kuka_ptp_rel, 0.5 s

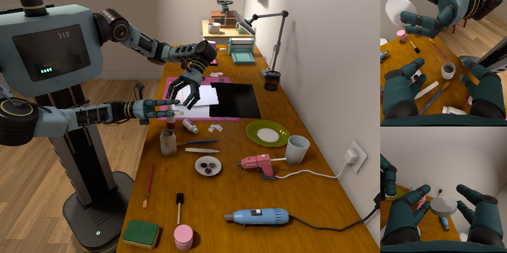R joints 72 -3 -117 96 142 78 -4, 448 203 292, 81 56 18, 42 -76 49, 47, tips 19 -32 131, 19 31 131, -19 32 131, -19 -32 131. L joints -17 49 27 113 104 -95 19, 364 302 239, 10 -76 -64, -99 -12 -1, 69, tips 18 42 131, 19 -43 131, -19 -42 131, -19 43 131. Torso joints 745. Camera 949 -197 711, -57 54 -61, 69 72 -1

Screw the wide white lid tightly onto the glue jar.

R: GRIP(47.2)
L: PTP_REL {A1 8.09, A2 12.91, A3 0.17, A4 14.68, A5 -5.96, A6 6.24, A7 32.56}
L: GRIP(65.7)
L: SET_thumb({thumb_x 0.0, thumb_y -3.2, thumb_z 0.0})
L: SET_index({index_x 0.0, index_y 4.4, index_z 0.0})
L: SET_middle({middle_x 0.0, middle_y 3.4, middle_z 0.0})
L: SET_ring({ring_x 0.0, ring_y -4.4, ring_z 0.0})
